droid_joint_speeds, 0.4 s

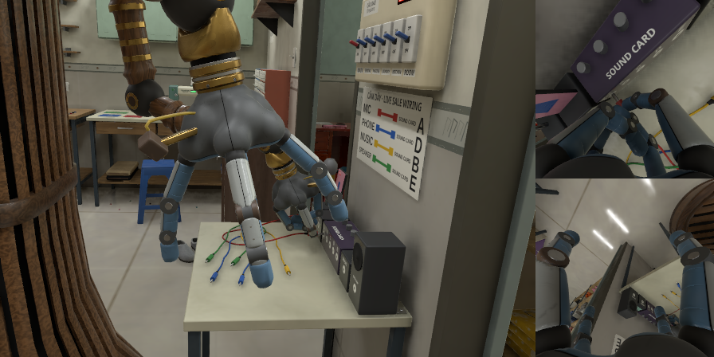R joints 106 76 -127 133 43 -63 -50, 398 -459 1048, 25 0 -97, 1 100 0, 195, tips 0 -110 179, 109 0 179, 0 109 179, -109 0 179. L joints 75 9 -110 89 -7 -65 129, 598 57 823, 44 0 -90, 1 -100 0, 6, tips 0 7 167, -26 0 110, -2 -19 164, 15 0 140. Torso joints 612. Base. Camera 356 -945 1248, 11 96 -26, 99 -10 4

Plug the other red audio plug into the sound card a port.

[0.00, 0.00, 0.00, 0.00, 0.00, 0.00, 0.00, 0.00, 0.000, 0.000, 0.000, 0.000, 0.000, 0.000, 0.000, 0.000, 0.000, 0.000, 0.000, 0.000, -0.03, -0.07, 0.09, -0.02, -0.04, 0.00, -0.06, 1.00, 0.000, 0.000, 0.000, 0.000, 0.000, 0.000, 0.000, 0.000, 0.000, 0.000, 0.000, 0.000, 0.000, 0.000, 0.000, 0.000]
